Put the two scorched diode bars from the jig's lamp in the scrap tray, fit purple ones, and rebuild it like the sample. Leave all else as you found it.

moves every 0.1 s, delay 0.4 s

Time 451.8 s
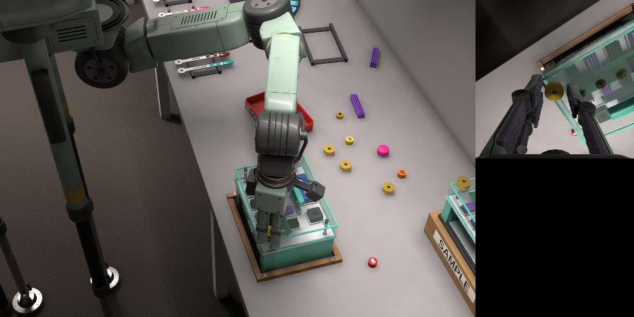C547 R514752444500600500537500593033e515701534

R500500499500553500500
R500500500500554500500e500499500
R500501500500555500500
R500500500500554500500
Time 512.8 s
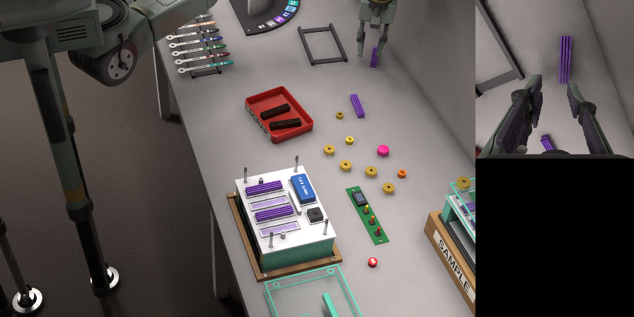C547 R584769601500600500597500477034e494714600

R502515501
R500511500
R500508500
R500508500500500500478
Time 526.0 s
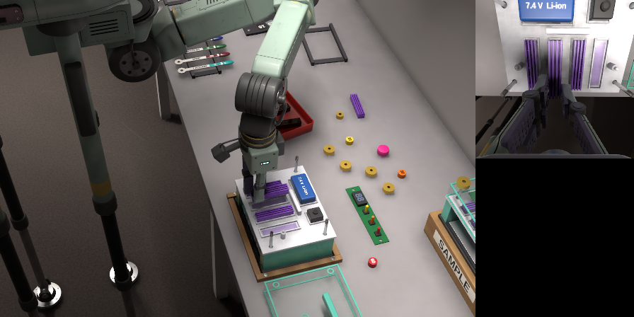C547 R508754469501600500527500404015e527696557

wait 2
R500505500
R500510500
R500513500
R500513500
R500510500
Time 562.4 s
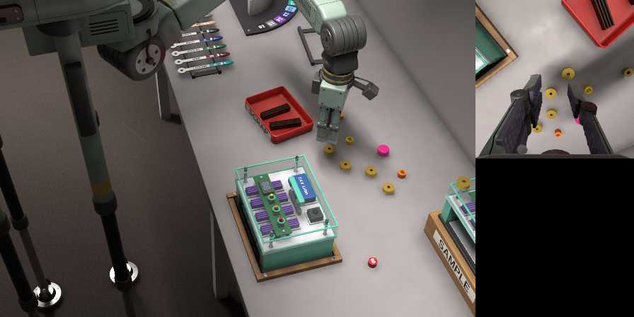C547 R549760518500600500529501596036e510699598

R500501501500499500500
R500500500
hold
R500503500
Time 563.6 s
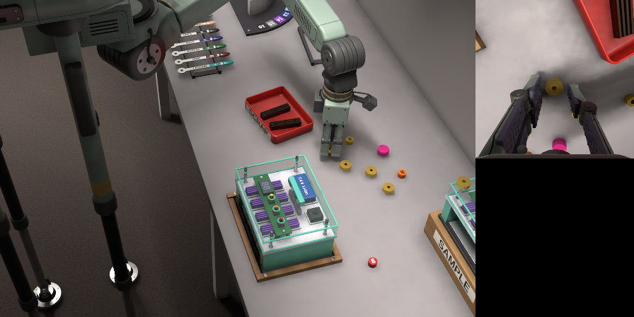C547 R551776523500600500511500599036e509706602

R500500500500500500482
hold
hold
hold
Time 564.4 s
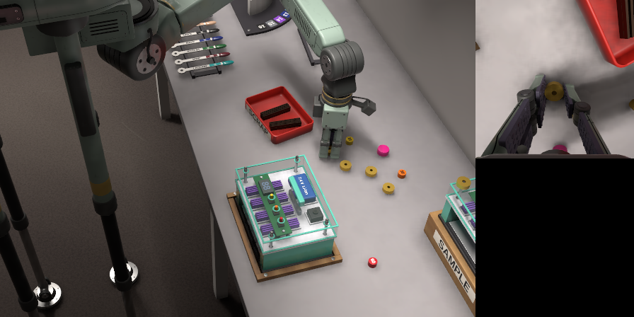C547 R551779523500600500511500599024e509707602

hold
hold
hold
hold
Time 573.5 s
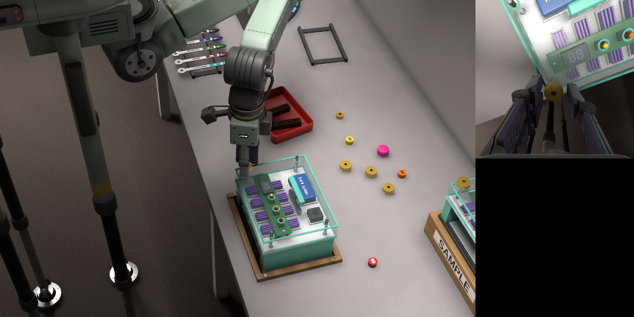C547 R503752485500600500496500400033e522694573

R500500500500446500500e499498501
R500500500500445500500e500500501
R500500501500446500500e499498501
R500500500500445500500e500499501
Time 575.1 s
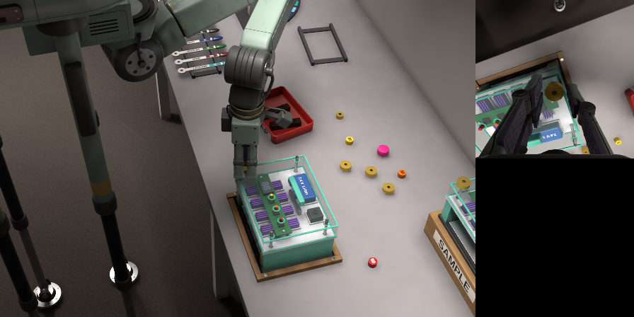C547 R503752485500600500496500600033e522693574

hold
R500500500500500500484
hold
hold
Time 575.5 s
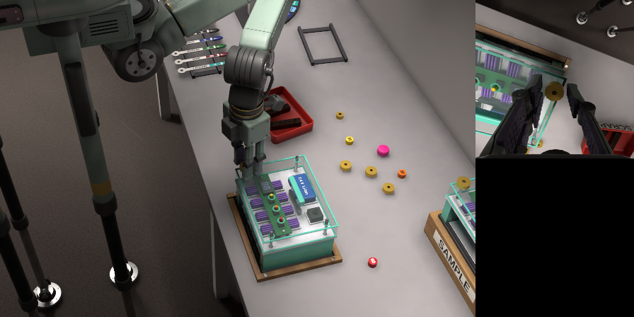C547 R503752485500600500441500581033e521692574

hold
hold
hold
hold
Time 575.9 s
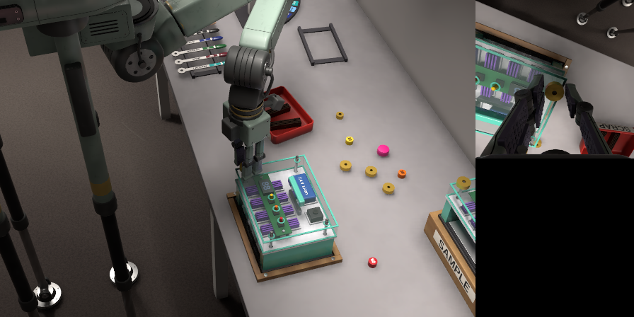C547 R503752485500600500441500581025e521691574

R500500500500500500490
R500500500500504500500
R500500500500523500500
R500500500500543500500e510523497
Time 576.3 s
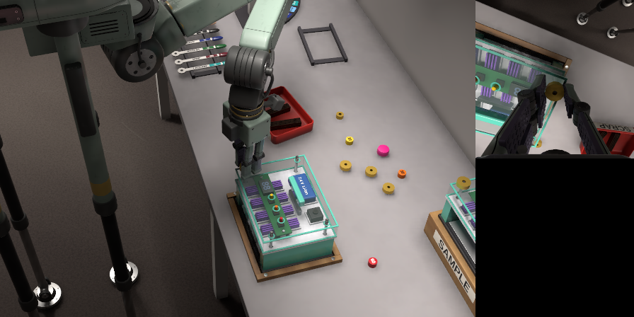C547 R503752485500600500441500581023e521691574

R500500500500553500500
R500500500500555500500
R500500500500556500500e509525494
R500500500500555500500e505515496
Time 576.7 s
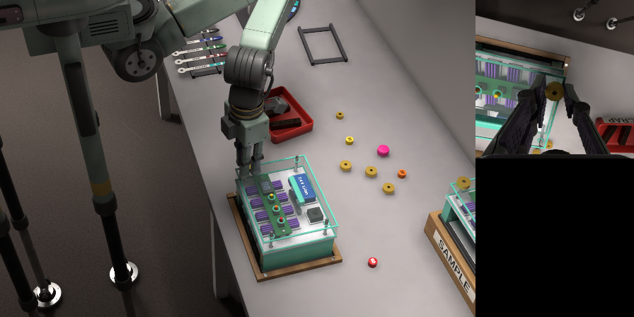C547 R503752485500600500461500592023e522693574

R500500500500555500500e502506498
R501500500500556500500e500500501
R501500500500555500500e500500500
R501500499500555500500e499496500
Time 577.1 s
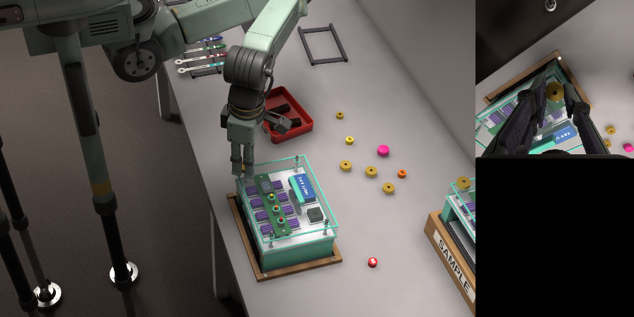C547 R503752485500600500539500592023e526704571

R501500499500555500500e500499499
R500500499500555500500e500499500
R500500499500555500500e501502499
R500500499500555500500e502505498
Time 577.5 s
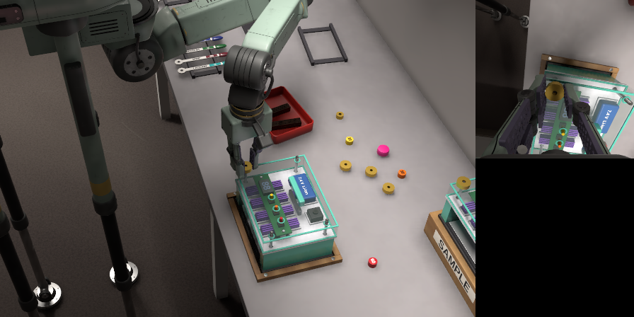C547 R503752485500600500590500543023e527706571

R500500499500556500500e500499499
R500500499500554500500e500499500
R500500499500554500500e500499500
R500500499500556500500e501502499
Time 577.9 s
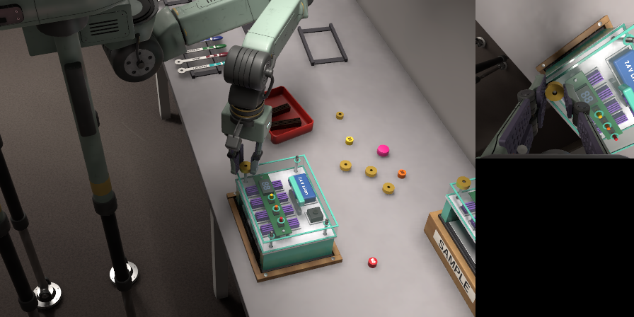C547 R503752485500600500589500454023e527705571

R500500499500555500500e499496500
R499500499500556500500e500499500
R499500499500555500500e500499500
R499500499500556500500e501502499
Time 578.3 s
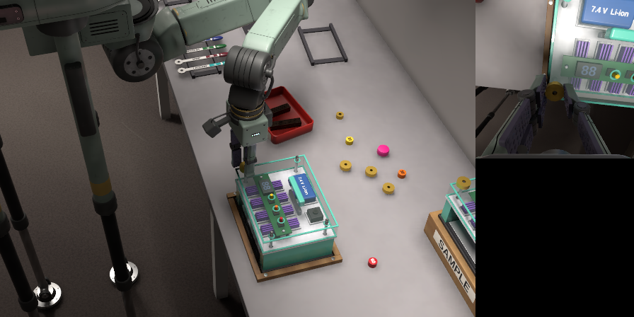C547 R503752485500600500529500404023e527706571

R499500499500556500500e499496500
R499500499500556501500
R499500500500555501500
R499500500500551500500
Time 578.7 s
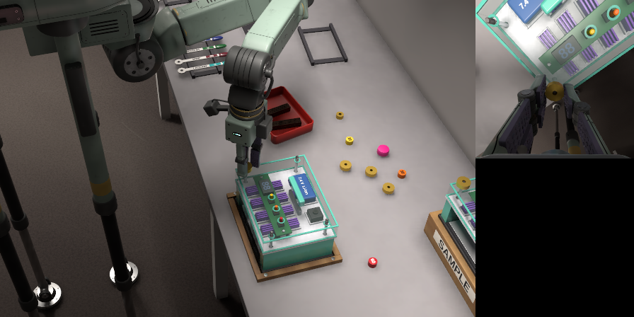C547 R503752485500600500449500414023e527706571

R499500500500532500500
hold
hold
hold
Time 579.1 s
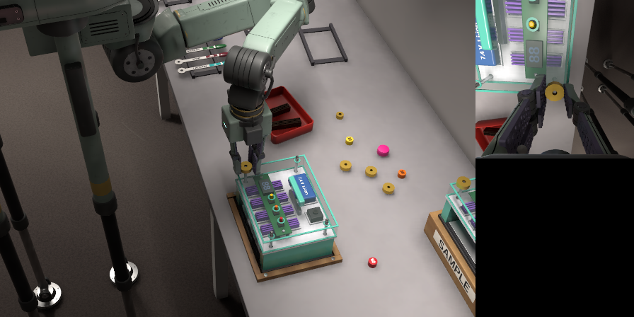C547 R503752485500600500403500478023e528709570

R499500500500500500510
hold
hold
hold
R500500500500488500500
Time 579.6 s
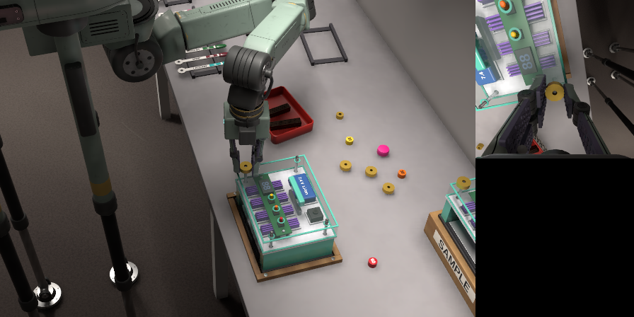C547 R503752485500600500400500497023e529713569

R500500500500466500500
R500500500500451500500e494478507
R501500499500447500500
R501500499500446500500
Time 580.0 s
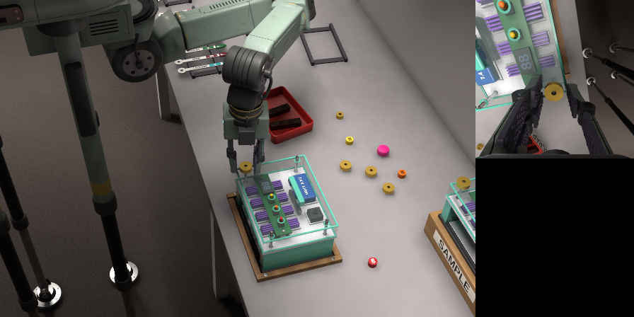C547 R502752485500600500400500497033e529713569

R500500500500445500500
R500500500499445500500
R500499500499446500500
R501500500500446500500e496490503
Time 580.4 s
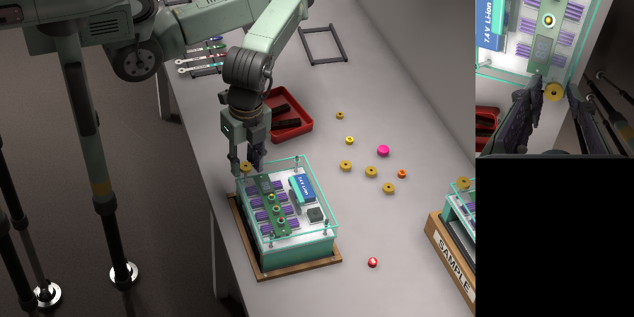C547 R503752485500600500420500440033e527705571

R501500500500445500500e497494502
R500500500500446500500e500500501
R500499500500447500500e501502501
R500500500499447500500e500502501
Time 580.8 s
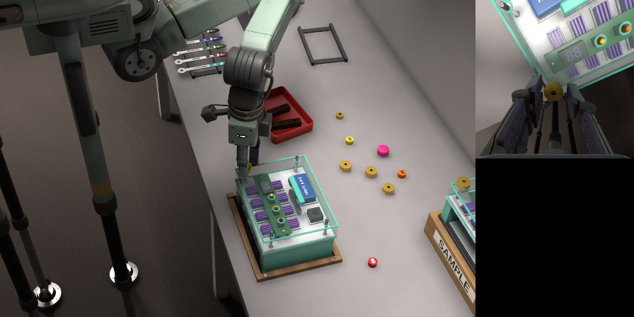C547 R503752485500600500488500401033e523695573

R501500500500446500500e500500502
R500500501500445500500e499499501
R500500500500445500500e501503500
R500500500500446500500e500499501
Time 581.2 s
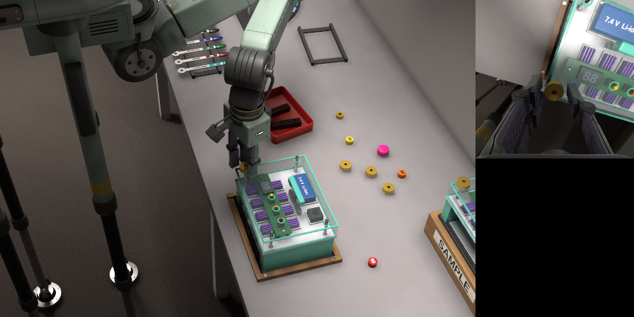C547 R503752485500600500564500423033e522694573

R501500500500445500500e501501500
R500500501500445500500e499499501
R499500501500446500500e501504500
R500500501500445500500e498497500
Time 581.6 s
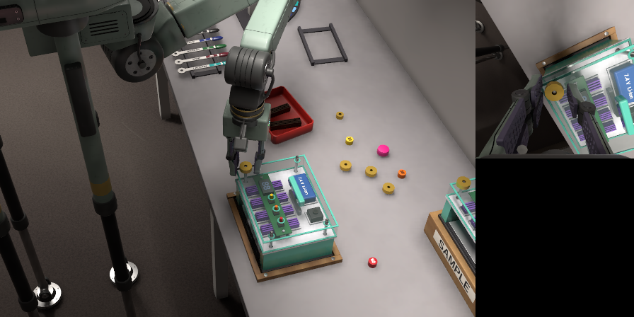C547 R503752485500600500600500492033e522694573

R500500500500445500500e500500499
R500500500500446500500e498496500
R500500500500446500500e500500499
R500500500500446500500e501502499
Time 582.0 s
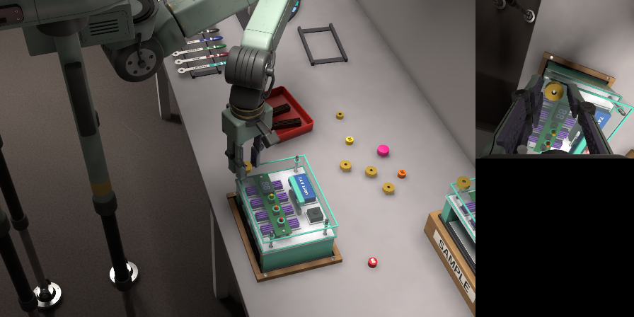C547 R503752485500600500575500566033e522694574

R500500500500445500500e501502499
R500500500500458500500
R499500500500480500500
R500500500500495500500
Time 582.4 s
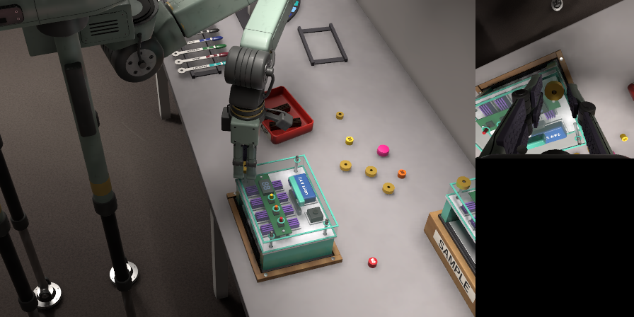C547 R503752485500600500504500600033e522693574

hold
R500500500500500500484
hold
hold
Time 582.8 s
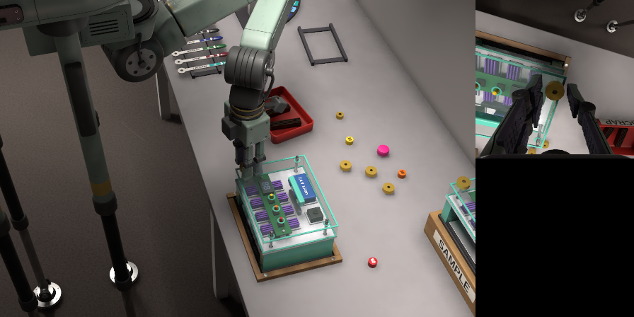C547 R503752485500600500448500585033e521692574

hold
hold
hold
hold
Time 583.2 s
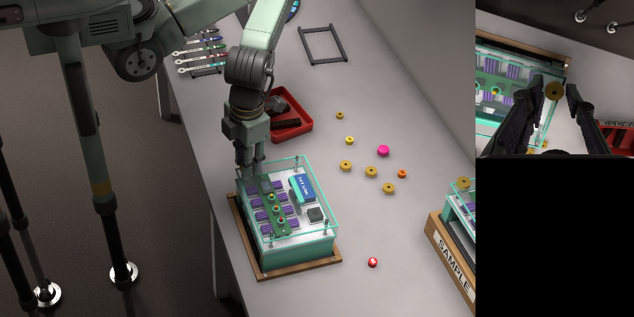C547 R503752485500600500447500585028e521692574

R500500500500500500490
R500500500500512500500
R501500500500534500500e508519497
R501500500500549500500
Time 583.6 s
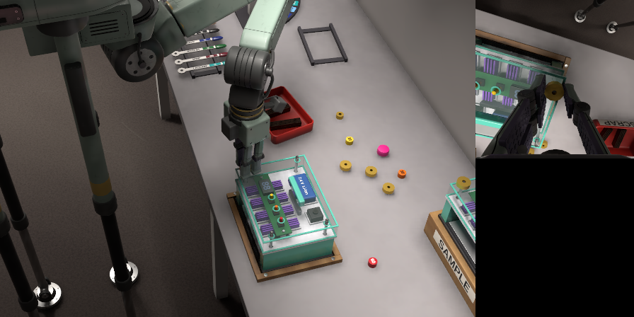C547 R503752485500600500447500585024e521692574

R501500500500553500500
R501500499500554500500e509524493
R501500499500555500500e507519496
R500500499500555500500e503508498
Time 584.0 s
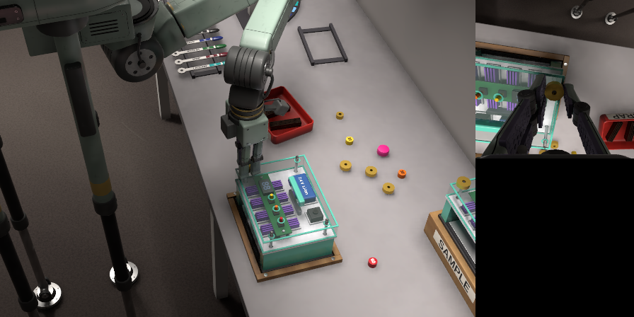C547 R503752485500600500468500595023e523696573

R500500499500555500500e500500500
R500500499500555500500e500499501
R501500499500555500500e502505499
R501500499500556500500e500499500
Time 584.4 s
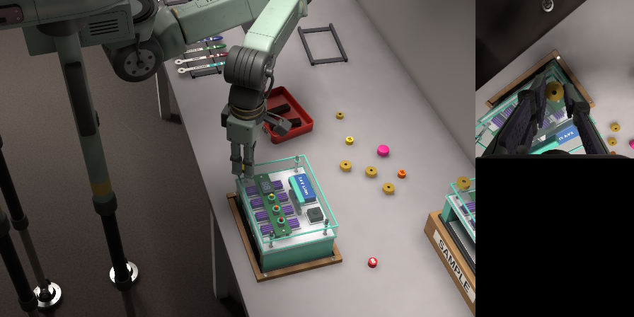C547 R503752485500600500545500589023e526705571

R500500499500554500500e501502500
R500500499500554500500e499497501
R500500499500555500500e500499501
R500500499500555500500e499496501
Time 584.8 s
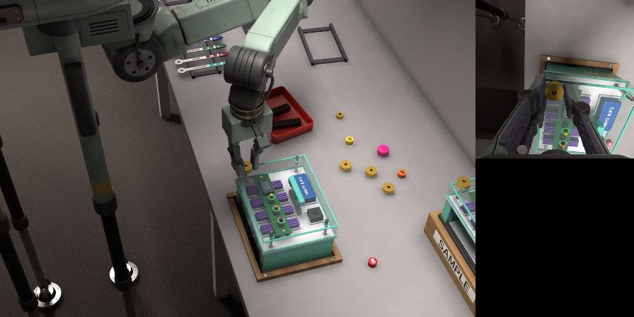C547 R503752485500600500596500528023e527706571

R500500499500554500500
R500500499500555500500e500500499
R500500499500555500500e500499499
R500500500500554500500e499497500
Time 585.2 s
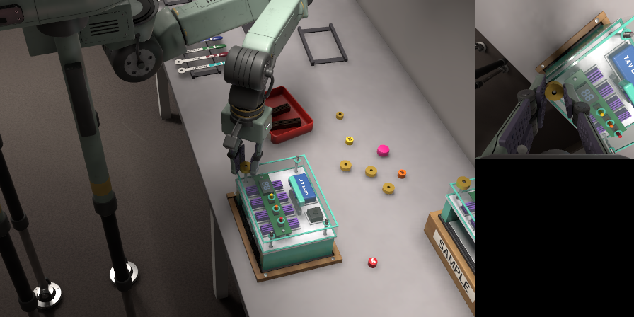C547 R503752485500600500586500450023e527706571

R500500500500555500500e500500499
R500500500500555500500e499497500
R500500499500556500500e500499498
R500500499500554500500e501502498
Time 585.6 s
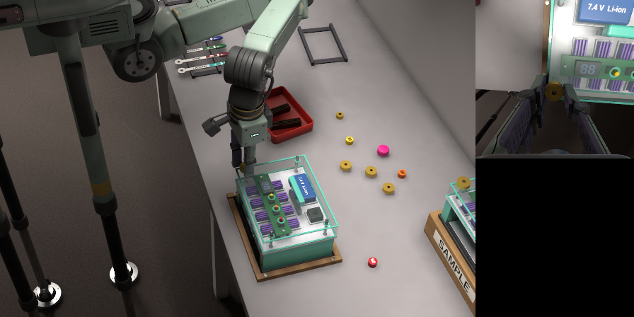C547 R503752485500600500524500403023e527706571

R500500500500554500500e500500499
R500500500500555500500
R500500500500555500500
R500500500500544500500
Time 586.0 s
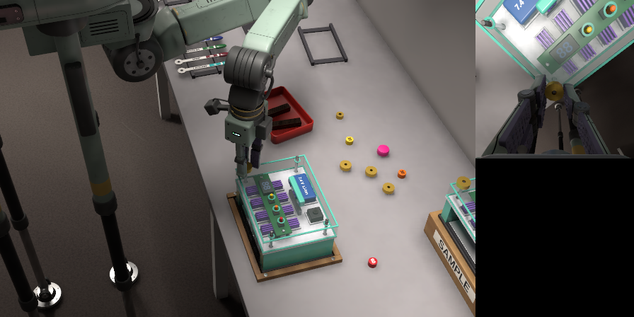C547 R503752485500600500446500416023e527706571

R500500499500521500500
hold
hold
R500500499500500500510
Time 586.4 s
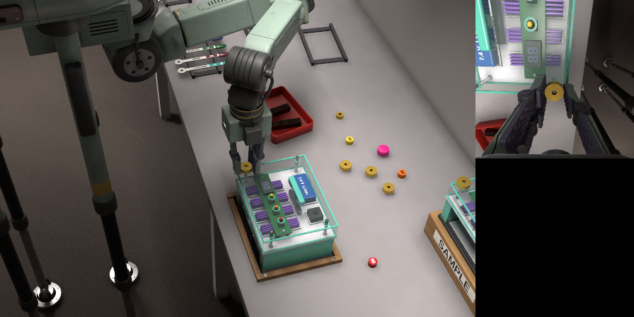C547 R503752485500600500402500481023e528710570

hold
hold
hold
R500500501500496500500
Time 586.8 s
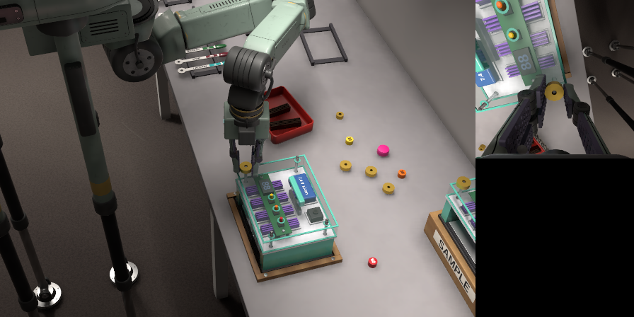C547 R503752485500600500400500500023e529712569

R500500501500477500500
R500500500500457500500
R500500499500447500500
R500500499500445500500
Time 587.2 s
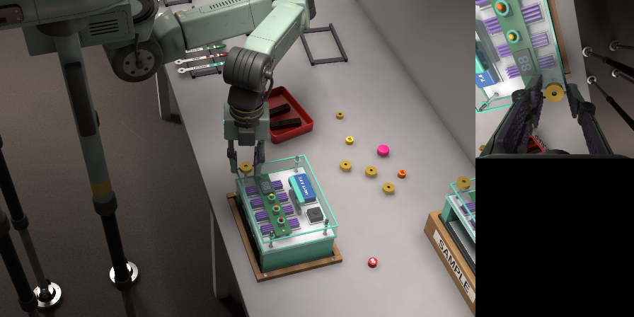C547 R503752485500600500400500500033e529712569

R501500500500445500500
R501500500499446500500e489473507
R500499500499445500500
R500500501500446500500e493485503
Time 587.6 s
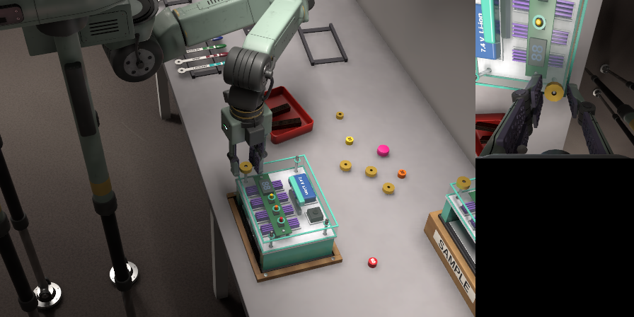C547 R503752485500600501413500451033e527706570

R500500500500446500500e498495501
R501500500500445500500e502504500
R500500500500445500500e499498501
R500500500500445500500e500501500
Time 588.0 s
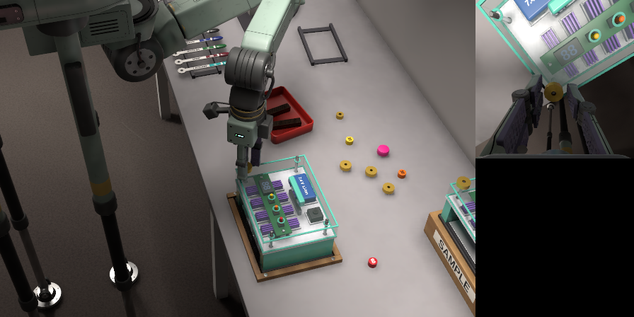C547 R503752485500600500476500403033e523695573

R500500501500445500500e498497501
R500500500500447500500e500500501
R500500501500446500500e500501500
R500500500500445500500e502505500
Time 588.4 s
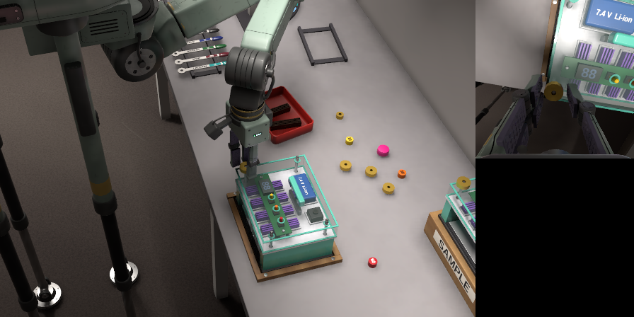C547 R503753485500600500553500415033e522694573

R500500500500445500500e499498501
R500500500500446500500e500500500
R500499501500446500500e501503500
R500500501500446500500e500500500
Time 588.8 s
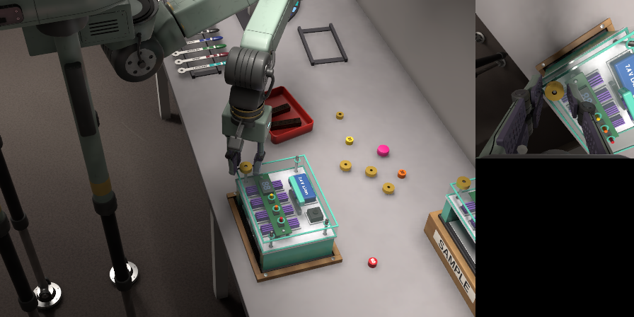C547 R503752485500600500598500479033e522694573

R500500500500446500500e500500500
R500500500500446500500e499498500
R500500500500446500500e501503499
R499500500500446500500e499498500
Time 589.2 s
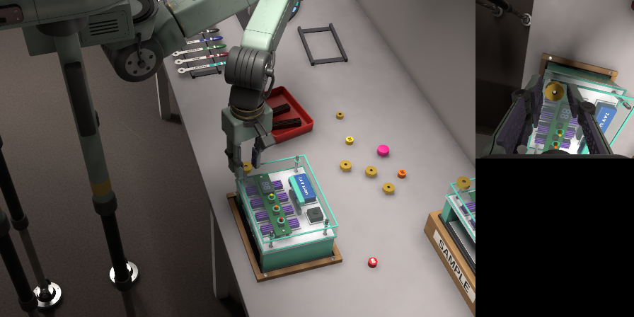C547 R503752485500600500582500557033e522694574

R499500500500446500500e500500499
R500500501500449500500e498496500
R500500500500467500500
hold
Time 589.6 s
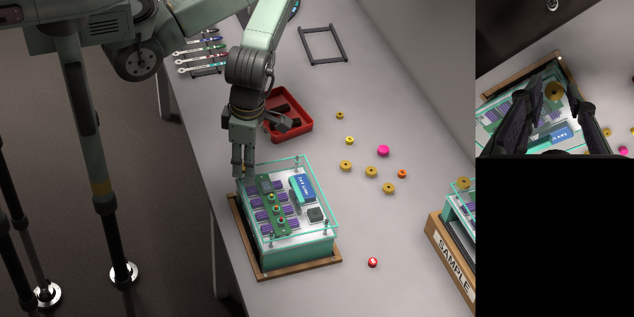C547 R503752485500600500516500599033e522694574

hold
R500500500500500500484
hold
hold
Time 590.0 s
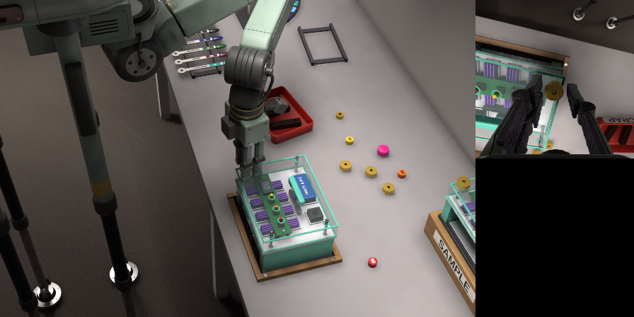C547 R503752485500600500451500587033e521692574

hold
hold
hold
hold
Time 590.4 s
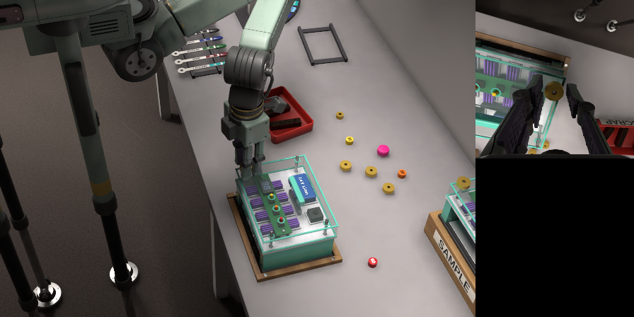C547 R503752485500600500449500586029e521692574

R500500500500500500490
R500500500500504500500
R500500500500523500500
R501500500500544500500e510524497
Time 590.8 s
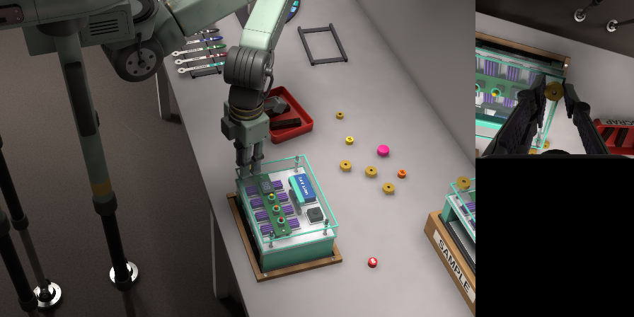C547 R503752485500600500449500586024e521692574

R501500500500555500500
R501500500500555500500
R500500500500556500500
R500500500500556500500e503509497
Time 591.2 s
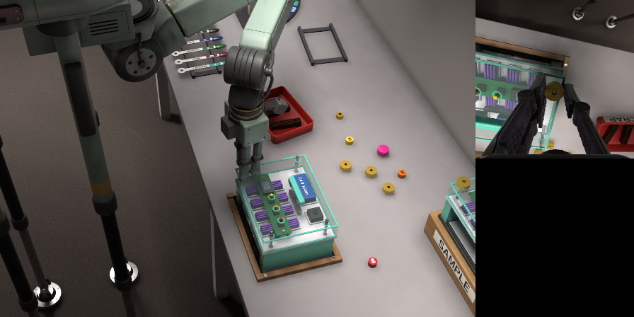C547 R503752485500600500455500589023e522694574

R500500499500556500500
R500500499500556500500e500500499
R500500499500556500500e500500499
R500500499500556500500e499496500
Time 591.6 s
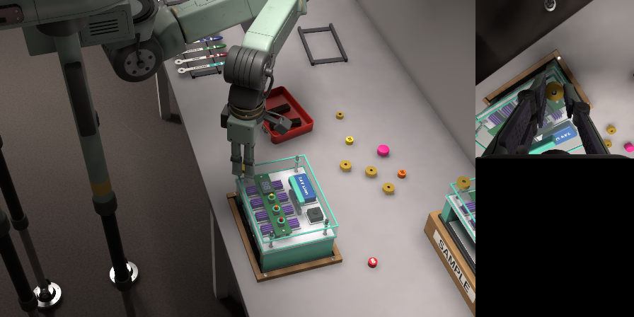C547 R503752485500600500541500591023e526705572

R500500499500557500500e501502498
R500500499500556500500e501502499
R500500499500555500500e501502499
R500500499500555500500e500498501
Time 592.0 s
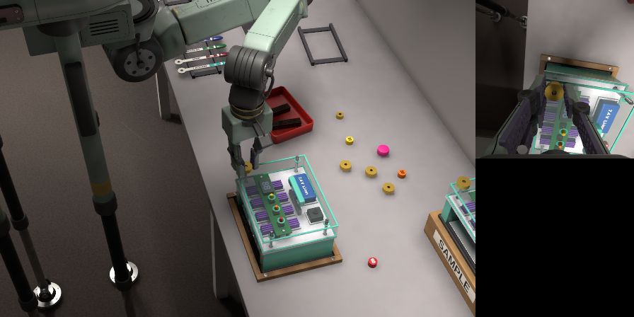C547 R503752485500600500595500532023e527706572

R499500499500556500500e500499499
R499500500500556500500e499497499
R499500500500556500500e500500500
R499500500500557500500e500499501
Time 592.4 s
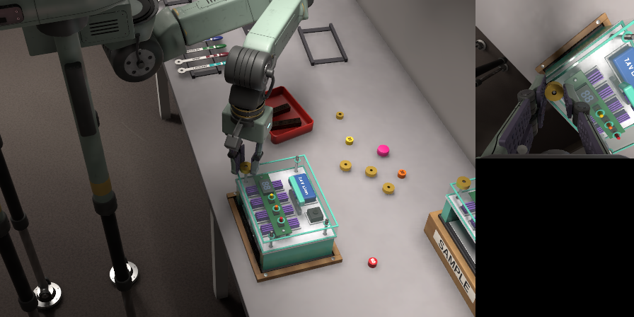C547 R503752485500600500587500451023e527706571

R499500500500557500500e500500498
R499500500500555500500e500499501
R499500500500556500500e500500500
R499500500500556500500e499497500
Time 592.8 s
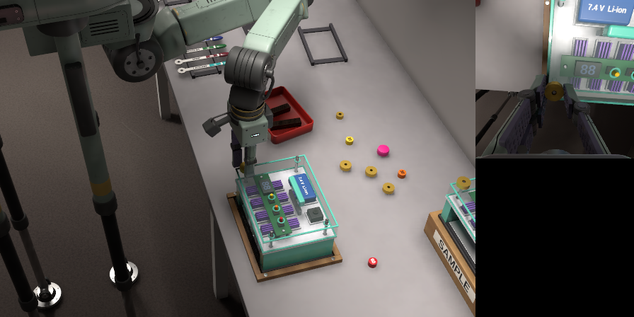C547 R503752485500600500524500403023e527706571

R500500500500556500500e500500500
R500500500500556500500
R500500500500556500500
R500500500500552500500
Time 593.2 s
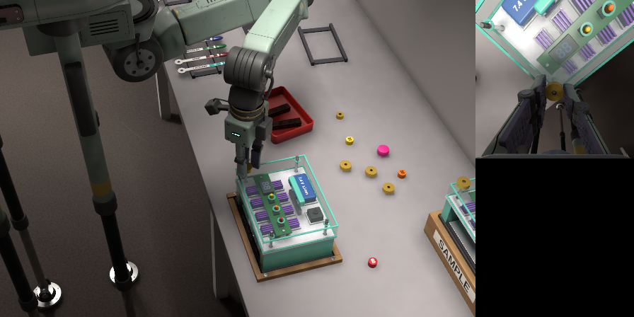C547 R503752485500600500443500418023e527706571

R500500500500533500500
R500500500500512500500
hold
hold
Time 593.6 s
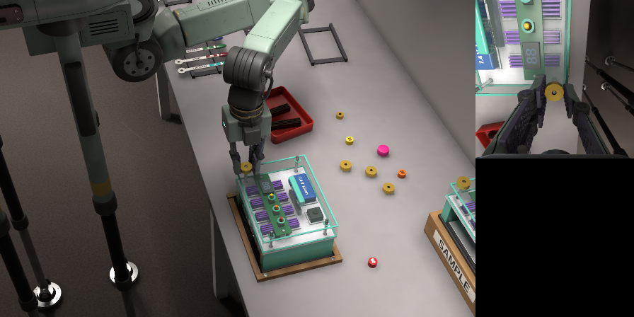C547 R503753485500600500401500485023e528710570

R500500500500499500510
hold
hold
hold
